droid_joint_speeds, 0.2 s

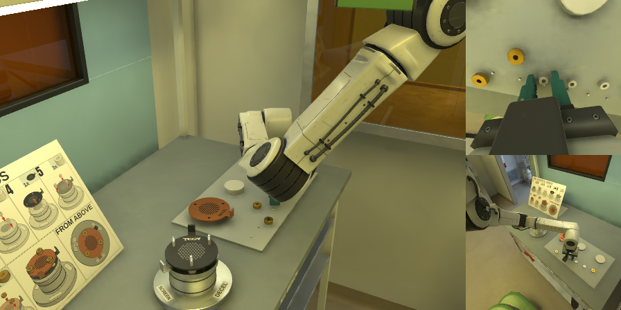R joints -38 43 105 100 -42 -86 -88, 624 -198 24, 0 -1 -100, 31 -95 1, 28. Torso joints 550. Base. Camera 397 835 688, 29 -85 -45, -95 -32 0

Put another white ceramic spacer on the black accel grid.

[0.00, 0.00, 0.00, -0.01, 0.00, 0.00, 0.01, 0.89, 0.000, 0.000, 0.000, 0.00]
